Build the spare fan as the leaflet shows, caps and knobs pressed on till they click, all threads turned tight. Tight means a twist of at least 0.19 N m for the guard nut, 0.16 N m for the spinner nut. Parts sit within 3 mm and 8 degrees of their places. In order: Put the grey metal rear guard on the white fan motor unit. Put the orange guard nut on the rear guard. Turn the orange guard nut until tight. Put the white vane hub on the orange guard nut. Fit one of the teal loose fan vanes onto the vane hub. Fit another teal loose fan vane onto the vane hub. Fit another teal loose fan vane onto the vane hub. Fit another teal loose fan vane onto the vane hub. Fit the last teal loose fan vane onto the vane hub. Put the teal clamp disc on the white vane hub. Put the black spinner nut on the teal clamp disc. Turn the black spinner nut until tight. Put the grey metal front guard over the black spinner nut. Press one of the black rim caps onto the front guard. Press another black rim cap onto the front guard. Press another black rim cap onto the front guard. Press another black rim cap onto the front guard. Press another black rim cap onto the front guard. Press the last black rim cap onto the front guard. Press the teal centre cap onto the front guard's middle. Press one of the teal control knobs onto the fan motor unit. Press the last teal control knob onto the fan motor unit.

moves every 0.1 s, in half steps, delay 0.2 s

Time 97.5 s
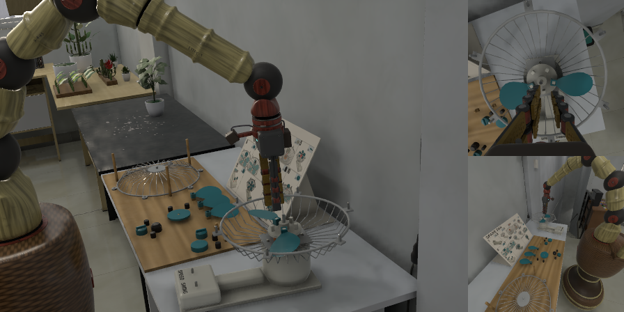C520 R513632541503600504515504401020e420511545

R433496630501436502503
R433506630503436503500
R433512630503436503500
R433520628501436504500
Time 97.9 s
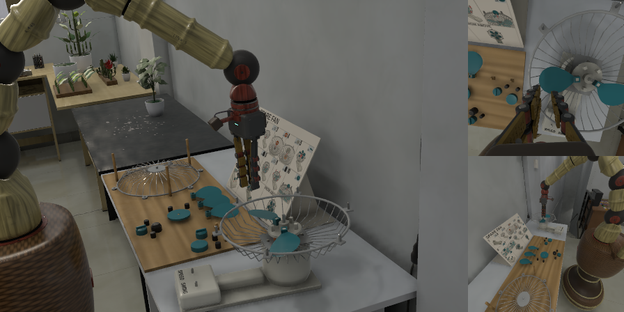C520 R499629570500600504560504420020e410504557

R433526628501436502504
R434532625502436501500
R433540623502436501500
R437548620501436502500
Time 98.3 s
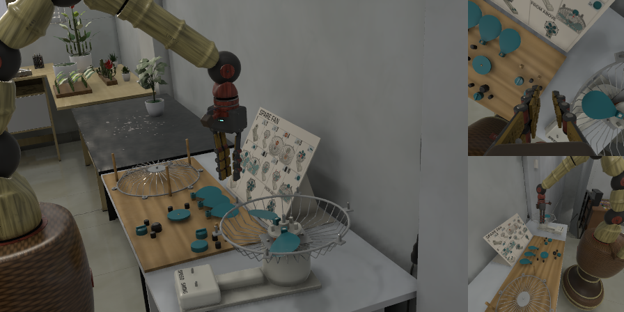C520 R486635596496600503589505454024e406504568

R438556618501436502500
R440570609501436502500
R446578599502436501500
R458588577502442501500
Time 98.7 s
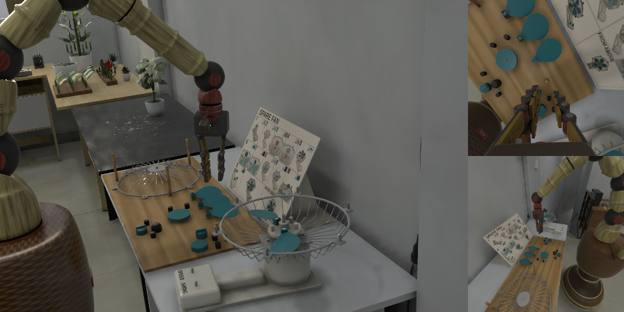C520 R473646620494600500600506498024e406509581

R473588555502450501500
R484578527502466501500
R494556510502482499500
R498530499
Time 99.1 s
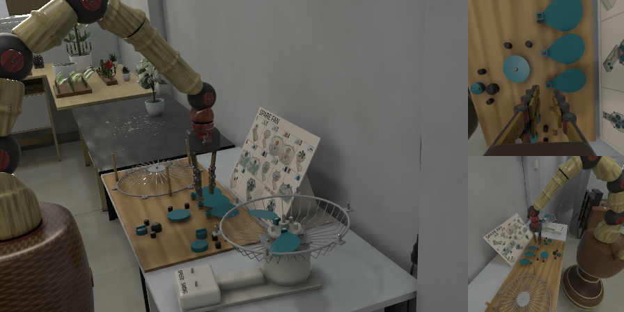C520 R467664632493600497594507532024e411518592

R499508496502498499500
hold
R499496498
hold
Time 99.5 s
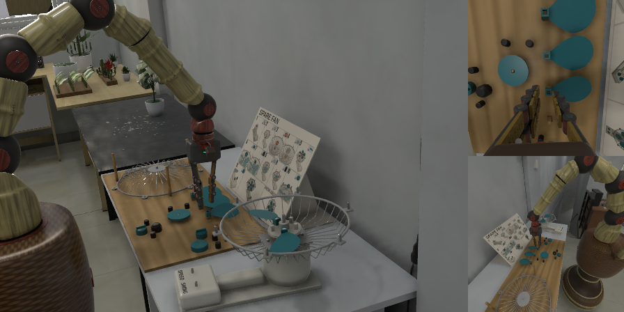C520 R466668632493600498593507535024e413520594

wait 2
R501498496
hold
R501498496
hold
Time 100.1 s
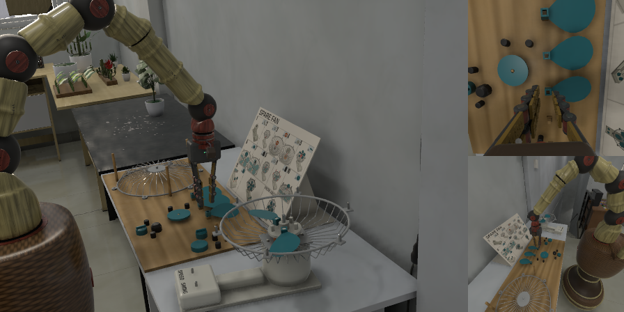C520 R467668632493600498593507535024e413520593

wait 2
R501512496
R505528495
R503538495501500502500
R501534498
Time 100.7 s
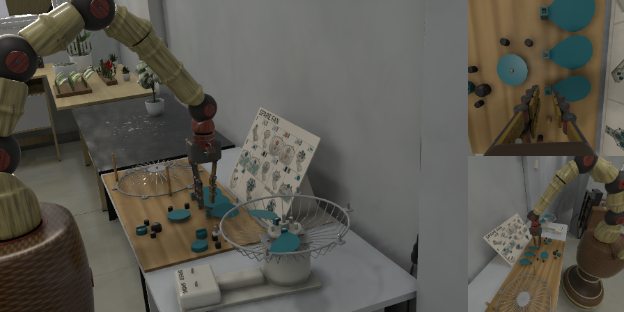C520 R467669632494600498593507535024e414521594

R499520496
hold
hold
R497498497500500500488
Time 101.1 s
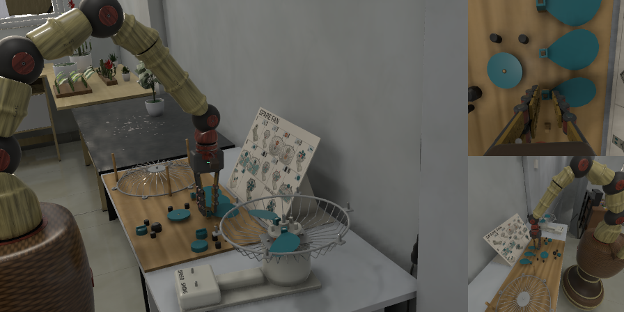C520 R468676632493600498593507535024e417525595

hold
hold
hold
hold
hold
